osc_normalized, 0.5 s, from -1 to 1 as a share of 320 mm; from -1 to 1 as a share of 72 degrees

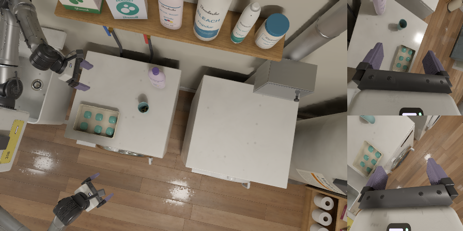R 582 -68 344, 32 43 -84, 78 -63 -2, 94. L 406 360 411, 64 -3 -77, 25 -94 24, 94. Base. Camera 825 180 1319, -3 13 -99, 97 25 1

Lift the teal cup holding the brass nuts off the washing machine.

[0.000, 0.000, 0.000, 0.000, 0.000, 0.000, -1.00, 0.000, 0.000, 0.000, 0.000, 0.000, 0.000, -1.00, -0.318, -0.014, -0.178]
